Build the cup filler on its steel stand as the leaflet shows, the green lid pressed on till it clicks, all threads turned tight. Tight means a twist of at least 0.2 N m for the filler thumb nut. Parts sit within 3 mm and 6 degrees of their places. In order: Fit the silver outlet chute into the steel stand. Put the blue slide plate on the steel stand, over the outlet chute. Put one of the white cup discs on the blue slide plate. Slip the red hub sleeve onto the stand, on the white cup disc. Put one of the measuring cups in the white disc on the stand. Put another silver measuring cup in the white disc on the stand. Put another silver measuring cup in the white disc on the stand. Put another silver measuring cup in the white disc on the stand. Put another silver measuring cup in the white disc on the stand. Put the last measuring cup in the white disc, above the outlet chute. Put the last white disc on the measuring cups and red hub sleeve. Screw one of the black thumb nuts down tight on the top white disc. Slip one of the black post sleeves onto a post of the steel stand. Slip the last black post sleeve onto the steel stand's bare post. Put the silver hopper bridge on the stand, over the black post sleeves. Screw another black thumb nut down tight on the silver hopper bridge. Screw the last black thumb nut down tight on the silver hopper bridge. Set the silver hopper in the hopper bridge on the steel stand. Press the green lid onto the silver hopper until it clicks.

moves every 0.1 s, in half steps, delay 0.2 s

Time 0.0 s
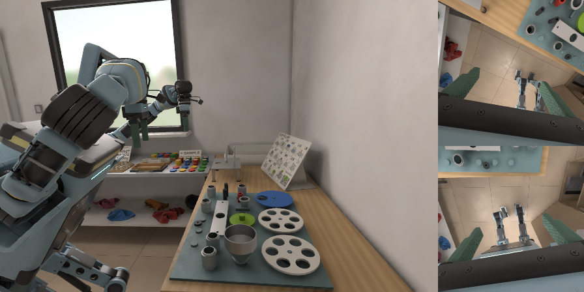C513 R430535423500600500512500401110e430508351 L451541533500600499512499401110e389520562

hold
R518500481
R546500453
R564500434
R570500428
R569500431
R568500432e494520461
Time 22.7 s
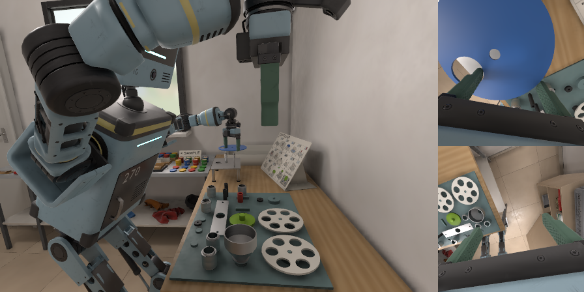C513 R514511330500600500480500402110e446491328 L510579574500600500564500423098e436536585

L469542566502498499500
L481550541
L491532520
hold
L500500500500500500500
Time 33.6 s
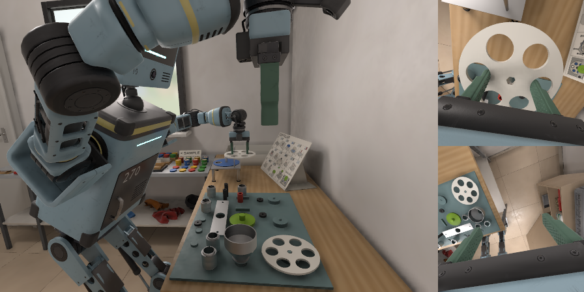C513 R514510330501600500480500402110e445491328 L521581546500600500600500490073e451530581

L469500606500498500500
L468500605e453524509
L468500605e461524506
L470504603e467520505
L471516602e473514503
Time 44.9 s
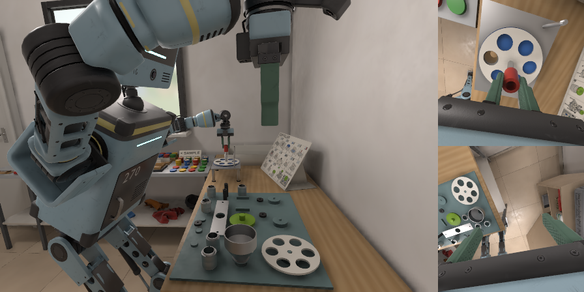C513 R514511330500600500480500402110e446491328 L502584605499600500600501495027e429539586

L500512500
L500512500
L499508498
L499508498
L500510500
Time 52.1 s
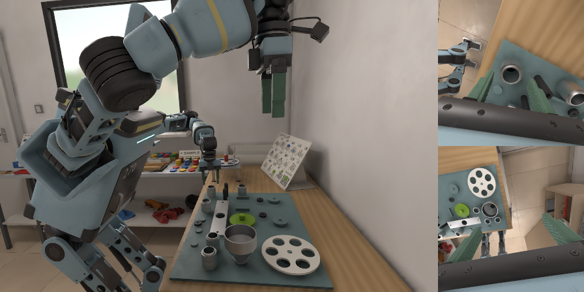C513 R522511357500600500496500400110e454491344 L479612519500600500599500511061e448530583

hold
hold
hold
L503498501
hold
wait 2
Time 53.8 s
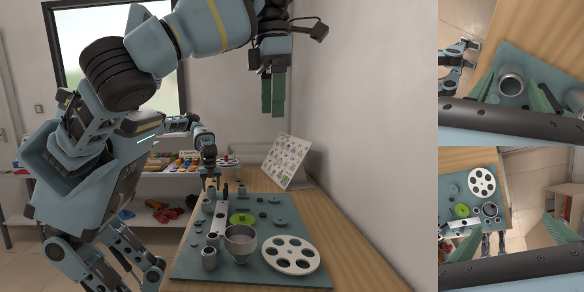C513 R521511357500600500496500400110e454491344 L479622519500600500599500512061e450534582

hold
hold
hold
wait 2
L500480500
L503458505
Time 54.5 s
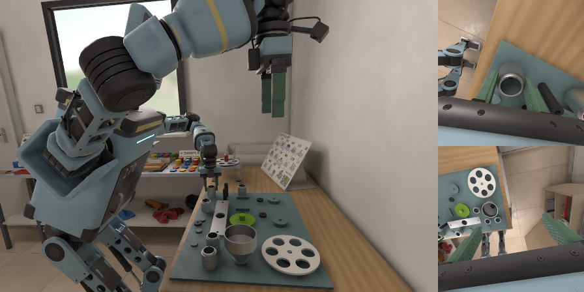C513 R521511357500600500496500400110e454491344 L479622519500600500599500512046e450534582

L513442527e470472520
L522438552
L530436569
L533438576
L534438578
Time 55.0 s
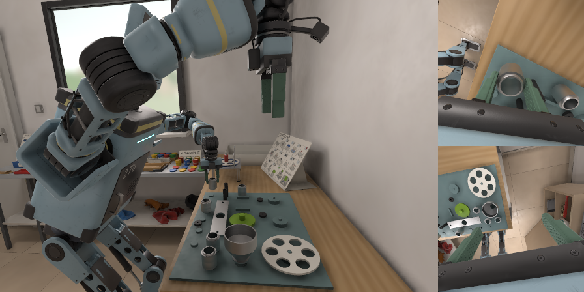C513 R521511357500600500496500400110e454491344 L482611525500600500599500512046e443530586

L536438577
L536440577
L537440579
L537438579
L536440577
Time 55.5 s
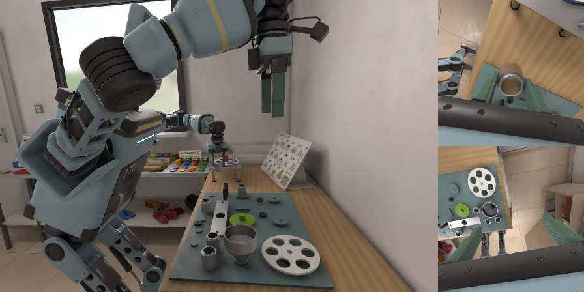C513 R521511357500600500496500400110e454491344 L491594546500600500599500512046e430528592

L536438577e496484498
L534440578
L537444579
L538458580
L539490582
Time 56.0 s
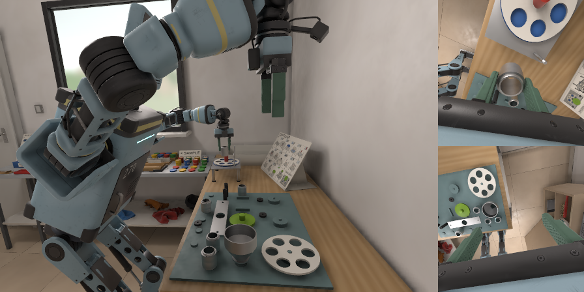C513 R521510357501600500496500400110e454491344 L501577568500600500599500512046e428526593

L540522584503498501500
L539538585
L539546582e532498484
L534562571
L529576555
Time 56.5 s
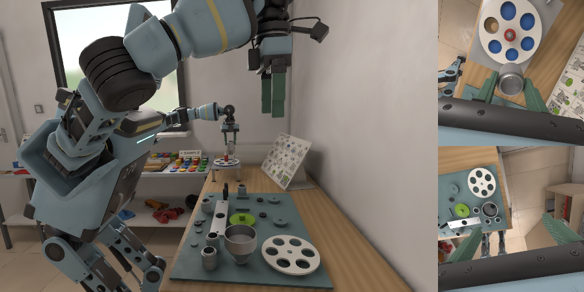C513 R521511357500600500496500400110e454491344 L510576591499600500599501513046e434525590

L519582536
L508570516
L503542505
L500514500
hold
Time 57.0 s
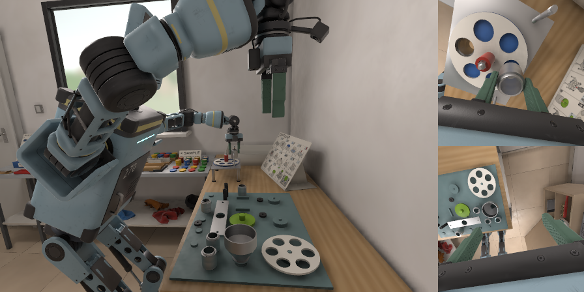C513 R522511357500600500496500400110e454491344 L516595604499600501599501513046e442528587

hold
L500506500499500498500
L500512500
L500512500
L502508499
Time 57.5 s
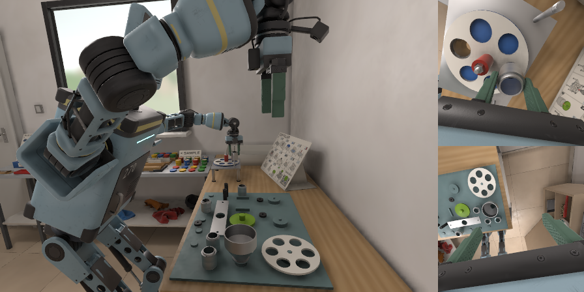C513 R521510357500600500496500400110e454491344 L516597604500600501599500513046e442529587

L499508498
L499510498
hold
hold
hold
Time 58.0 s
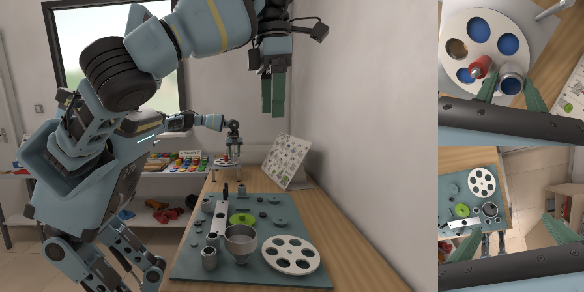C513 R521511357500600500496500400110e454491344 L516600604500600501599500513046e442530587

L500502500500500500510
L500502500500500500508
hold
hold
L500484500
L500458500
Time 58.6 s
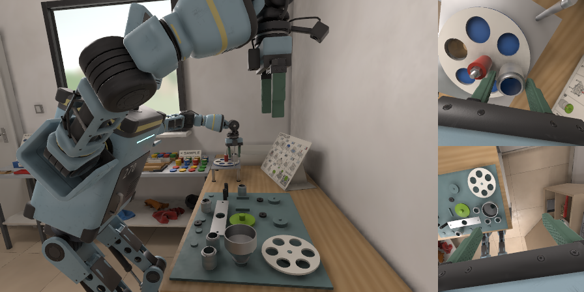C513 R521511357500600500496500400110e454491344 L516601604500600501599500513054e443530587

L500434493
L499420477
Re500500500 L499422455e489470502
L500440431e493472500
L503456412500500500503
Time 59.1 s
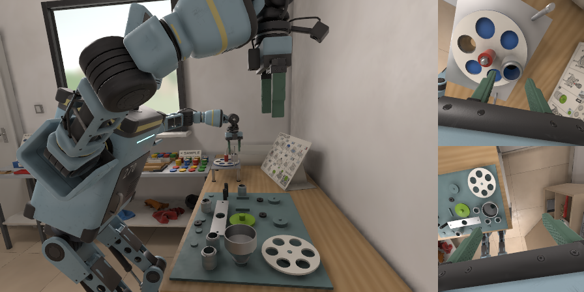C513 R521511357500600500496500400110e454491344 L516590603500600501599500513054e441527588

L504470407
L503484405
L503500402
L503520405498500501503
L503540410e528500484
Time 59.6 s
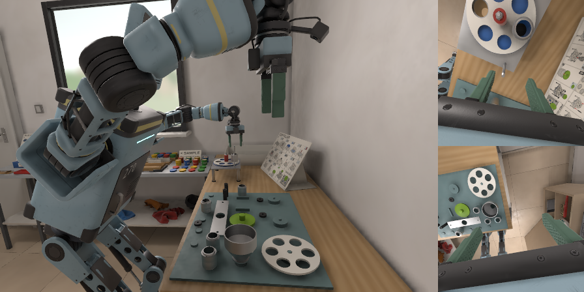C513 R521511357500600500496500400110e454491344 L517577579501600501599499513057e441522587

L503552412e527498483
L502552415500502500500
L502552415
L504552414
L503554417
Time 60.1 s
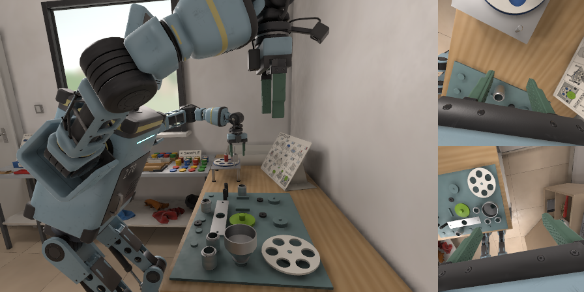C513 R521511357500600500496500400110e454491345 L519586557500600501599500513060e448522583

L503554417
L503554417
L503554417e547512455
L502554427
L503550443
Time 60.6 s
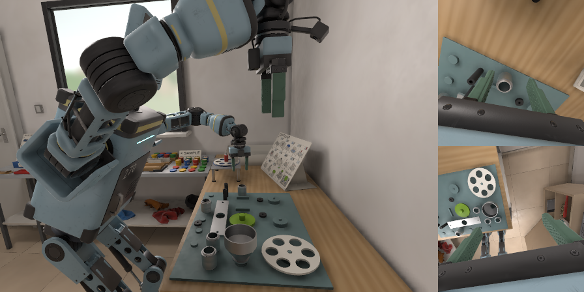C513 R521510357500600500496500400110e454491345 L520600533500600501599500512060e460526574

L501538466498500501500
L500516486
hold
hold
hold
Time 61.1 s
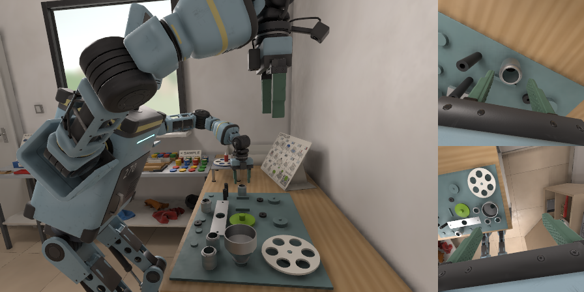C513 R522511357500600500496500400110e454491344 L521613518499600500599501512060e468529566

L500512500
L500524500
L500538500
L501542502
L500532500
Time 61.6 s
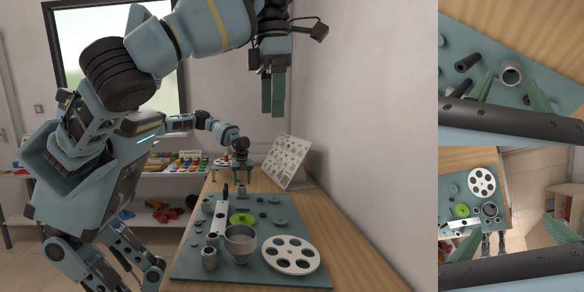C513 R521511357500600500496500400110e454491344 L520615518499600500599501512060e468531566

L500516500
L500506500
hold
hold
L500500500499500498475
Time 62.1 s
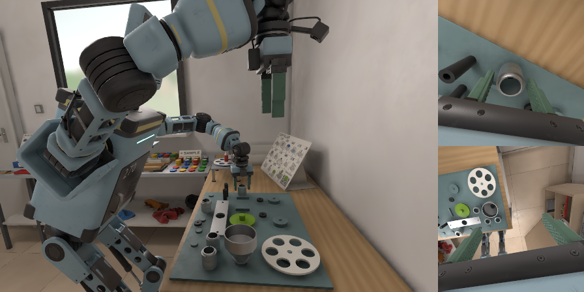C513 R521511357500600500496500400110e454491344 L520622518499600500599501512060e469534565

hold
hold
hold
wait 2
L500478500
L501456504
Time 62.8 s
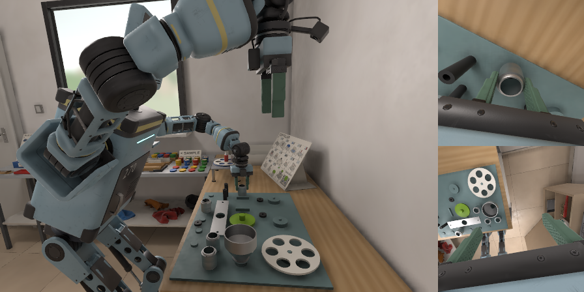C513 R521511357500600500496500400110e454491344 L520622518500600500599500512045e468534565

L499436527e481462522
L493428555e468460535
L493422569e457468545
L491426575
L493426576
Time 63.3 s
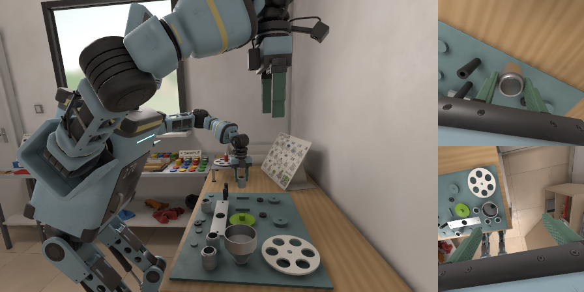C513 R521510357500600500496500400110e454491344 L520610524500600500599500512045e464527570

L494424575
L493424576
L493426576
L493426576
L493426576
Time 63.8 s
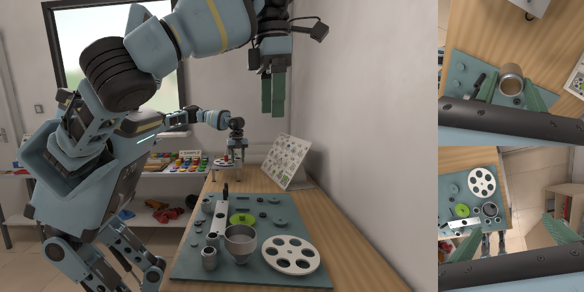C513 R521510357501600500496500400110e454491344 L518589545500600499599500512045e450522581

L494428578e469484515
L493438584e473486513
L494460593e477498513
L493482603e475506514
L492498605e479508511
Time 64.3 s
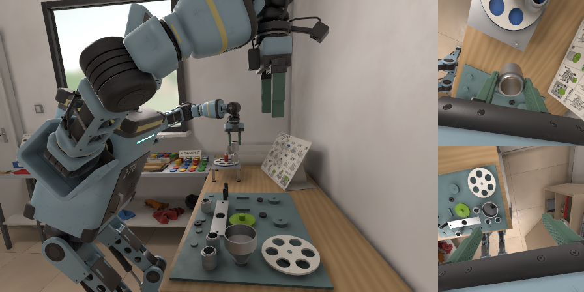C513 R521510357500600500496500400110e454491344 L515570566500600499599500512045e441519586

L492504605e482510509
L491512604e490510507
L492524601502498499500e493510504
L493544595e504514502
L495560584e509516499
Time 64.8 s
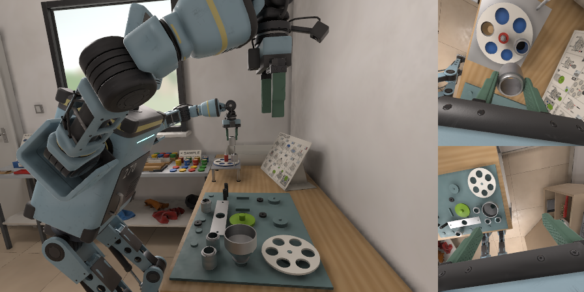C513 R521510357501600500496500400110e454491344 L512569595500600499599500512045e436521589

L497578564
L499590546
L500586526
L501572509500500500500
L501542502
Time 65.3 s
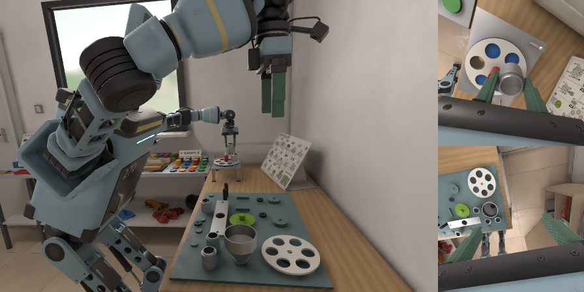C513 R521510357501600500496500400110e454491344 L510587616500600500599500513045e438527589

hold
hold
hold
hold
hold
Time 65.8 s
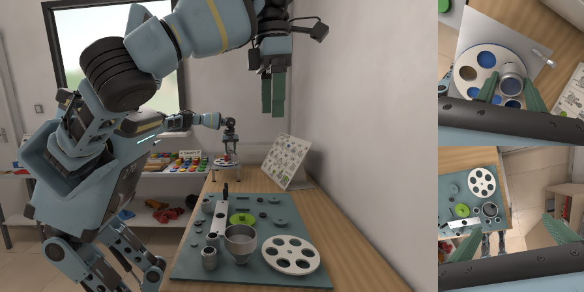C513 R521510357501600500496500400110e454491344 L510597617500600500599500513045e439530588

L500506500
L500512500
L500512500
L500508500
L500508500
L499510498
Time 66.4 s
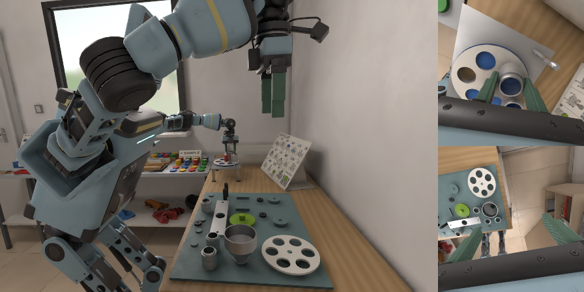C513 R521511357500600500496500400110e454491344 L510599617500600500599500513045e440531588

hold
hold
hold
L500502500500500500510
L500502500500500500509
hold
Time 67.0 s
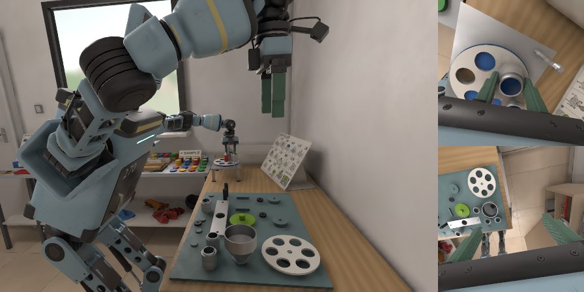C513 R521511357500600500496500400110e454491344 L510600617500600500599500513045e440531588

hold
L500484500
L500456500
L496430491
L490414473
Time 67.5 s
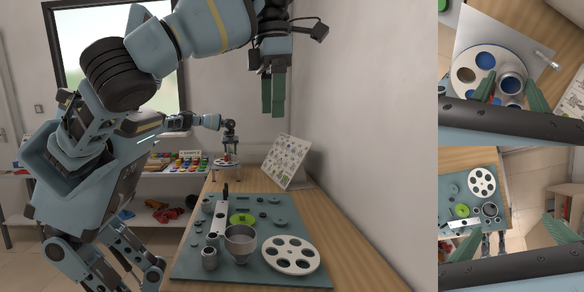C513 R521511357500600500496500400110e454491344 L510598617500600500599500513054e440531588

L484418450
L479434428
L474454412e463490512
L471470404499500503500
L472478402499500503503
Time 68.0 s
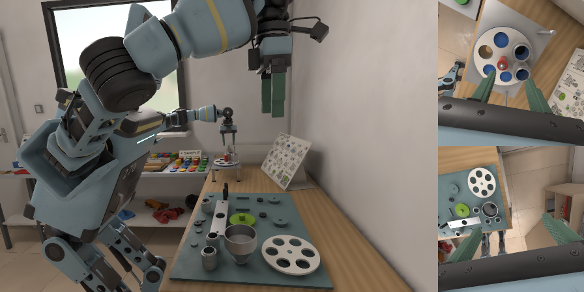C513 R521511357500600500496500400110e454491344 L507579606500600500599500513054e432526591

L472484399
L472496399
L472512399
L473526400
L474534402
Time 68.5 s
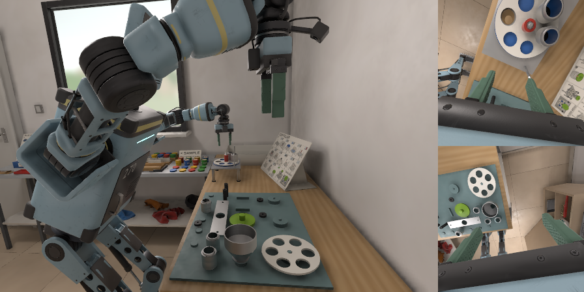C513 R521511357500600500496500400110e454491344 L500574580500600501599500513057e425526594

L473538400e514494493
L472538402498502501503
L473536403
L474538405
L474538405
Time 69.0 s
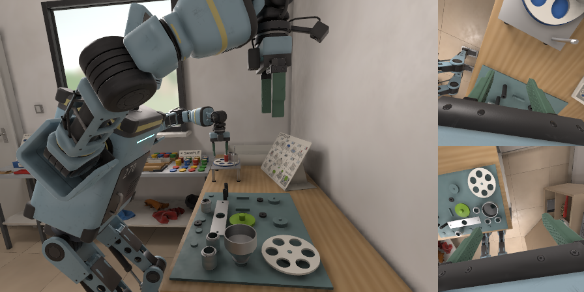C513 R521510357500600500496500400110e454491344 L493583550500600501599500512060e428526593

L473536403e552484473
L474536402
L477534405
L474536405
L474536405
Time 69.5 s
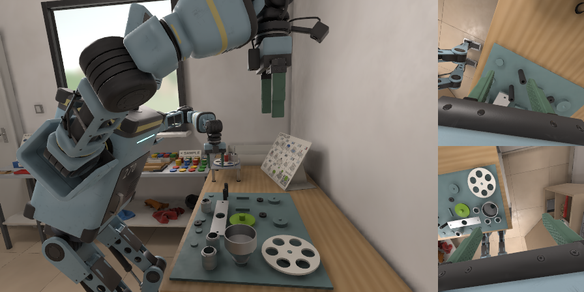C513 R521511357500600500496500400110e454491344 L486593523499600500599501512060e442523586

L474536405e577496435
L474536405499500498500
L475536404
L475538404
L478540414
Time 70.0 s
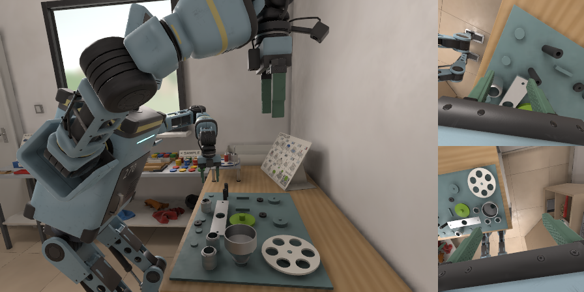C513 R521511357500600500496500400110e454491345 L480603497500600500599500512060e463523571

L482540433e543520431
L489530457
L495514482
hold
hold
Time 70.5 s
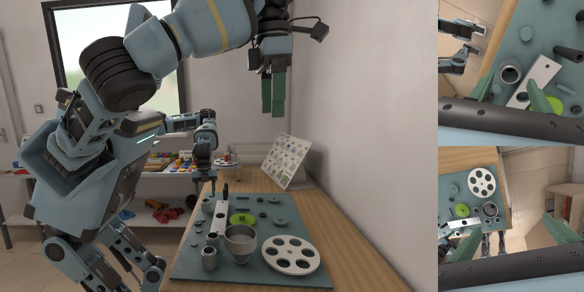C513 R521511357500600500496500400110e454491344 L475612479500600500599500512060e477528551

hold
L501512502
L501526502
L498536501
L500540500
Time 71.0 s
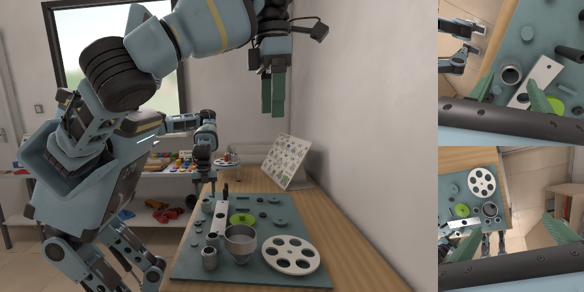C513 R521511357500600500496500400110e454491344 L475614479500600500599500512060e477529551

L500532500
L500518500
L500506500
L500502500
L500500500500500500475
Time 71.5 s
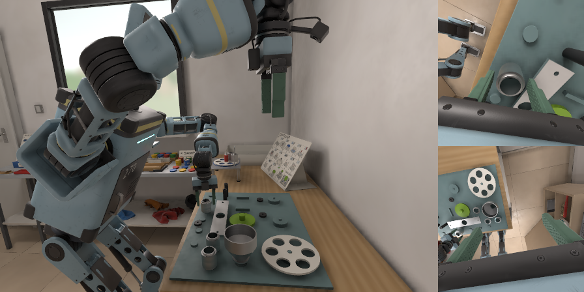C513 R521511357500600500496500400110e454491344 L475621479500600500599500512060e478535550

L500500500
hold
hold
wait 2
L500480500
L502456506
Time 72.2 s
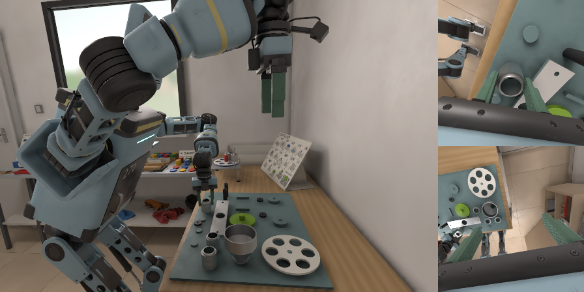C513 R521511357500600500496500400110e454491344 L475622479500600500599500512046e478535550

L509440528e481456534
L516436554e464452559
L523440576e447460580
L526450588e438472581
L527456592e431482581
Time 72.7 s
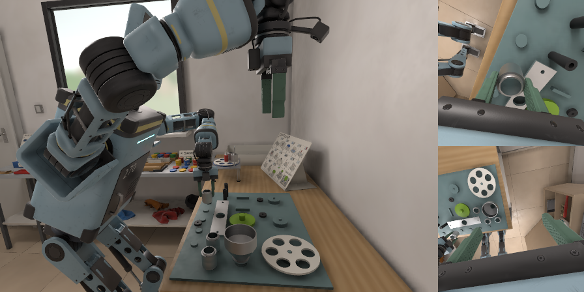C513 R521511357500600500496500400110e454491344 L476612483500600500599500512046e473527557

L530456593e429490575
L532454594e426492565
L529460596e430496553
L531460595
L531460595
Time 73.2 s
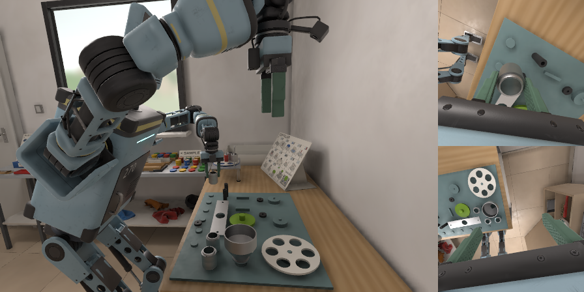C513 R521510357501600500496500400110e454491344 L484597510500600499599500512046e454522578

L531462595
L531462595
L530462593
L531460595
L531462595e475500509
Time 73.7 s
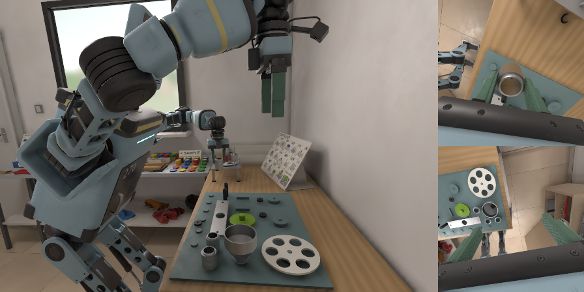C513 R521510357501600500496500400110e454491344 L492587537500600499599500512046e436524589

L531462595e480494506
L531462595
L531462595
L533466595
L532478596
